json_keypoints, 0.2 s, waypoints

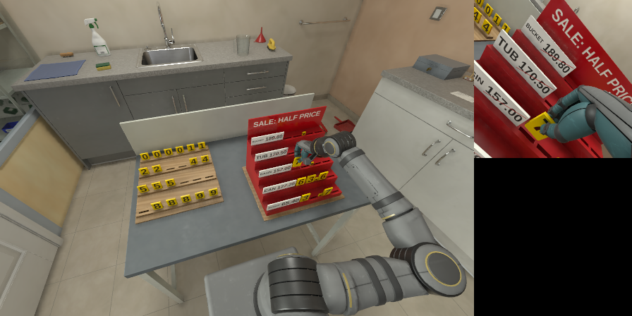R 440 -242 171, 9 0 -100, 100 0 9, 3, tips 13 32 105, 17 48 105, 3 47 105. Base. Head -17 46. Camera 16 135 702, 67 -20 -72, -28 -96 0
{"arm": {"points": [428.3, -241.5, 290.6, 428.2, -241.8, 170.1, 450.8, -241.8, 172.2], "thumb": [12.8, 32.0, 104.7], "index": [17.2, 47.5, 105.3], "middle": [3.4, 47.0, 105.5]}, "base": [0.0, 0.0, 0.000], "head": [-0.288, 0.799]}

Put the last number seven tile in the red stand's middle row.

{"arm": {"points": [432.1, -242.2, 274.1, 430.9, -242.9, 153.7, 450.8, -241.6, 155.2], "thumb": [12.8, 37.0, 102.7], "index": [17.9, 45.4, 104.6], "middle": [3.5, 45.1, 104.7]}, "base": [0.2, -0.3, 0.000], "head": [-0.290, 0.799]}
